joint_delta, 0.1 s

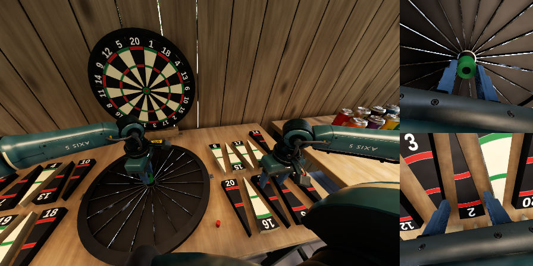R joints 41 95 -49 136 -94 81 -128, 284 -354 866, 0 -1 -100, 17 99 0, 57. L joints 92 21 -98 93 -89 83 -38, 458 44 863, 0 0 -100, -94 34 0, 30. Torso joints 328. Base. Camera 112 -30 1272, 76 -28 -58, -34 -94 0

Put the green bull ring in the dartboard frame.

R500500500501500501501500 L497513494530467475522470 B500500500
